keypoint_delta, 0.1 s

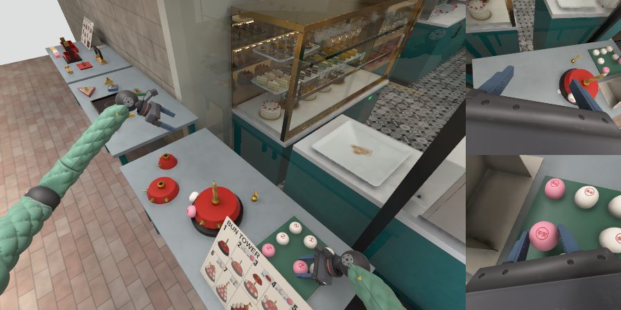R 250 925 344, -62 74 25, 35 -2 94, 54. L -286 625 883, 75 64 18, 23 0 -97, 110. Base. Camera 998, -1 69 72, 100 1 0

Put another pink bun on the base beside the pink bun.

R478452513517510490498510476 L500500500 B500500500
